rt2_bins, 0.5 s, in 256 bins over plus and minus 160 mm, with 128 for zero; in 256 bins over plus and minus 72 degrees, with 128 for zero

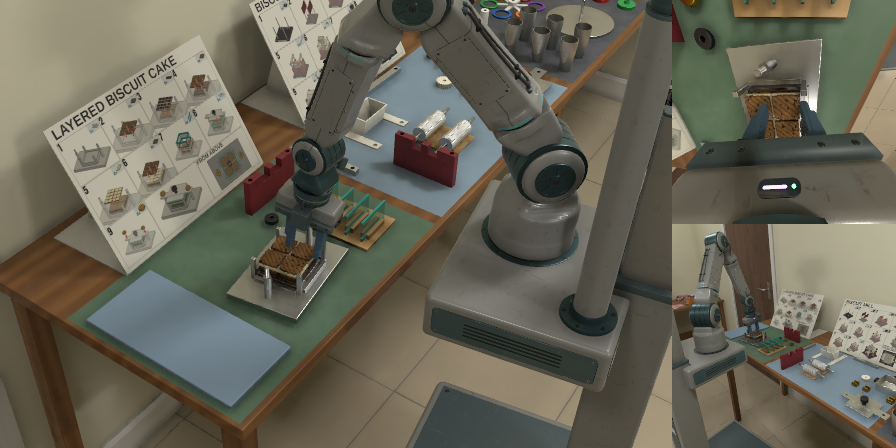R 437 117 868, 14 0 -99, -99 1 -14, 45. Base. Camera -145 1244 1982, 32 -70 -64, -91 -42 1

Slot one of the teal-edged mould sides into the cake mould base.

0 127 128 136 128 128 128 150 128 128 128
